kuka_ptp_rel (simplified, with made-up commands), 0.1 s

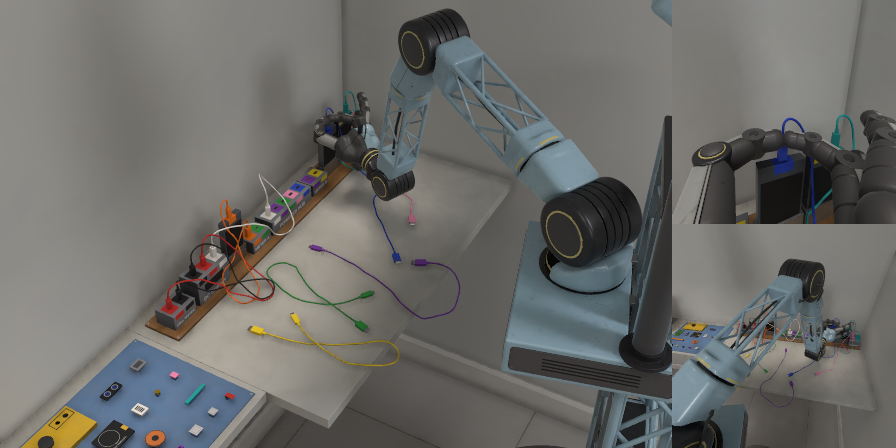R joints 41 66 -2 100 -3 -86 93, 733 -592 999, 77 -62 16, -62 -78 0, 0, tips 0 -12 160, 30 105 171, 0 8 162, -30 106 171. Torso joints 592. Base. Camera 116 1435 2290, 22 -76 -61, -96 -27 -2

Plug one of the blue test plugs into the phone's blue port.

PTP_REL {A1 -0.03, A2 -0.17, A3 0.02, A4 0.10, A5 0.03, A6 0.07, A7 -0.04}
GRIP(0.5)
SET_middle({middle_x 0.0, middle_y -0.5, middle_z -1.0})
SET_ring({ring_x 0.0, ring_y -0.9, ring_z 0.1})
